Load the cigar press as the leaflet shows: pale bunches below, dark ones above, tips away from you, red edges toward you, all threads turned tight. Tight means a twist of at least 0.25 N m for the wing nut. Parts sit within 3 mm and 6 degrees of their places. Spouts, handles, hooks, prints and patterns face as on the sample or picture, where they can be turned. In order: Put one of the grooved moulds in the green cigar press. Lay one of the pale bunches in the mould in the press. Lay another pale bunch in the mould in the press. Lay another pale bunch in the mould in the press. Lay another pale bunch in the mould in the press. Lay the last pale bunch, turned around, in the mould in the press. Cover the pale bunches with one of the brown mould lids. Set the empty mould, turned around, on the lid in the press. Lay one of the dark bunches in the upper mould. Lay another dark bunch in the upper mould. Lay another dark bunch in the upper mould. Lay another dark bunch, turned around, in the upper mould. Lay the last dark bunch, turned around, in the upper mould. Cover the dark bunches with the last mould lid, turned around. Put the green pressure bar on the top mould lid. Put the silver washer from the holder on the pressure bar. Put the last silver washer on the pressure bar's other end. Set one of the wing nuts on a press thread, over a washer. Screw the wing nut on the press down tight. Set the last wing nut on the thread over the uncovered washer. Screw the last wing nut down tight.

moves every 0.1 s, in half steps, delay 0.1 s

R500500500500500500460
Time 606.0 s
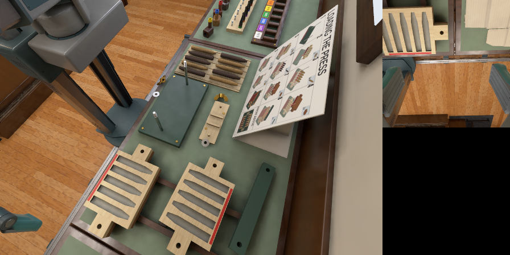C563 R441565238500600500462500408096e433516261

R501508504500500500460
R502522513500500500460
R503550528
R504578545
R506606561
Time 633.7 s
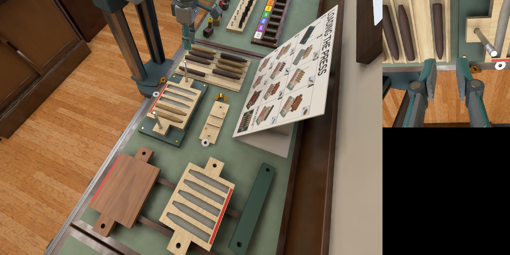C563 R496604393501600499462500408023e484551415

R553520643
R547536627
R538562603
R529586579
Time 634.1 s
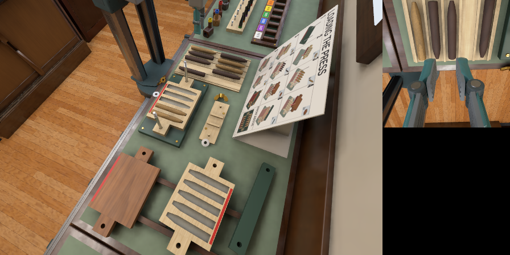C563 R505607416500600499461500408023e490553436

R519610552
R511622531
R506612514500500500500
R502588507
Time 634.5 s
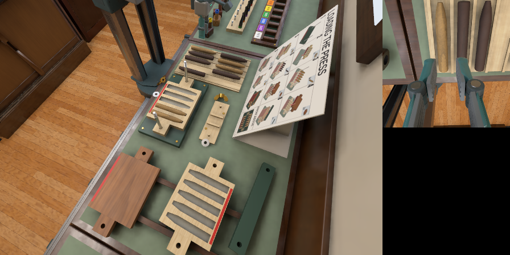C563 R509622426500600500461500408023e492565445

R501554503
hold
R500510500
hold
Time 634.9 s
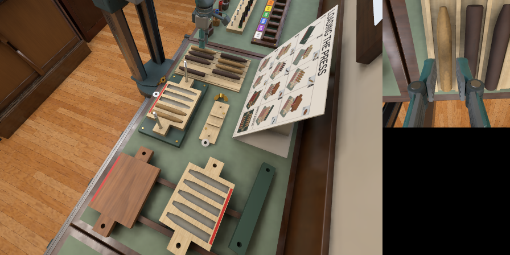C563 R509633427500600500461500408023e493574446

hold
hold
R500506500
R502512501
R502524501
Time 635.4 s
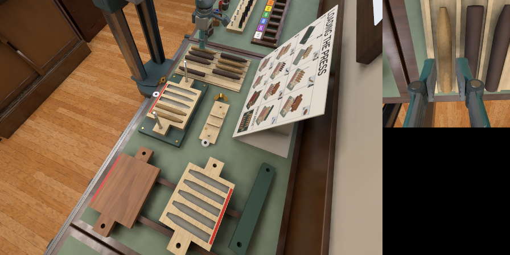C563 R509634427500600500461500408023e493575446

R502534501
R502534501
R502528501
hold
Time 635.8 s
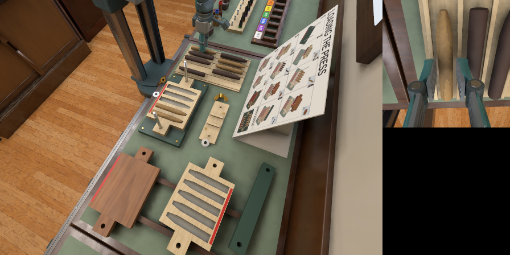C563 R509638427500600500461500408023e493578446

R500508500500502500493
hold
hold
hold
